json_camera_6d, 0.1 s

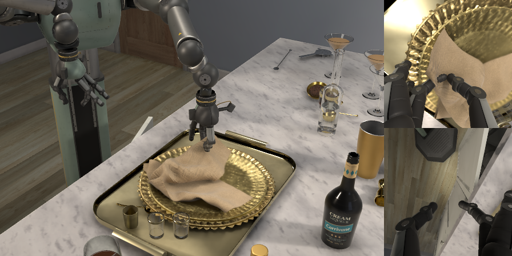R -385 -90 1520, -1 86 50, 99 8 -11, 42, tips 0 -31 145, 23 103 129, 0 29 147, -23 99 132. L 45 57 1448, 2 90 44, 33 41 -85, 0, tips 0 7 144, 23 -78 145, 0 -9 147, -23 -78 145. Camera 861, 0 -86 -50
{"right": {"position": [-0.385, -0.090, 1.520], "rotation": [0.137, -0.496, 0.858, 0.990, 0.081, -0.111], "gripper": 0.042, "thumb": [0.000, -0.031, 0.145], "index": [0.023, 0.103, 0.129], "middle": [0.000, 0.029, 0.147], "ring": [-0.023, 0.099, 0.132]}, "left": {"position": [0.045, 0.057, 1.448], "rotation": [0.944, -0.163, 0.287, 0.329, 0.412, -0.849], "gripper": 0.000, "thumb": [0.000, 0.007, 0.144], "index": [0.023, -0.078, 0.145], "middle": [0.000, -0.009, 0.147], "ring": [-0.023, -0.078, 0.145]}}

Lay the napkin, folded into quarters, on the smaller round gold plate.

{"right": {"position": [-0.385, -0.090, 1.520], "rotation": [0.137, -0.495, 0.858, 0.990, 0.082, -0.111], "gripper": 0.042, "thumb": [0.000, -0.031, 0.145], "index": [0.023, 0.103, 0.129], "middle": [0.000, 0.029, 0.147], "ring": [-0.023, 0.103, 0.128]}, "left": {"position": [0.045, 0.056, 1.450], "rotation": [0.944, -0.163, 0.287, 0.330, 0.413, -0.849], "gripper": 0.000, "thumb": [0.000, -0.012, 0.134], "index": [0.023, -0.078, 0.145], "middle": [0.000, 0.020, 0.130], "ring": [-0.023, -0.077, 0.145]}}
